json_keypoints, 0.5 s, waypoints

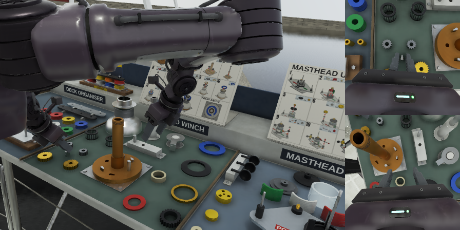R 497 -153 134, 5 42 -91, 99 -13 0, 57. L 393 122 37, 58 -6 -81, -11 -99 0, 18. Base. Camera -148 -561 501, 82 44 -37, 50 -86 8
{"right": {"points": [490.9, -203.2, 242.6, 459.3, -148.1, 133.9, 535.2, -157.9, 133.8]}, "left": {"points": [323.2, 129.4, 134.1, 391.0, 103.5, 36.7, 395.0, 141.1, 36.8]}, "base": [0.0, 0.0, 0.000]}

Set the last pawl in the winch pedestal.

{"right": {"points": [490.9, -203.0, 242.7, 459.2, -147.9, 133.9, 535.1, -157.7, 133.8]}, "left": {"points": [322.6, 130.1, 123.6, 392.0, 112.6, 26.7, 394.1, 132.4, 26.7]}, "base": [-0.1, 0.0, 0.000]}
